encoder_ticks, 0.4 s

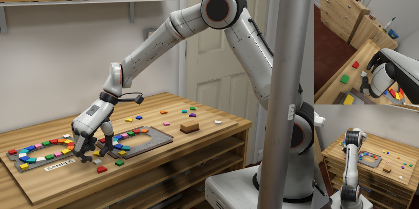R joints -38 28 100 32 60 -121, 423 459 26, 1 0 -100, -39 92 0, 15, tips 24 41 154, 25 92 156, 9 62 105, -14 57 94, -31 55 85. Torso joints 447. Base. Camera -537 608 550, 88 -34 -33, -36 -93 -1
1610,2371,3182,2410,2728,667,15,24,41,154,25,92,156,9,62,105,-14,57,94,-31,55,85,447,0,0,2048

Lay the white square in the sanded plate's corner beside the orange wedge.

1612,2383,3179,2415,2727,655,15,24,41,154,24,92,156,9,62,105,-14,57,93,-30,55,84,447,0,0,2048
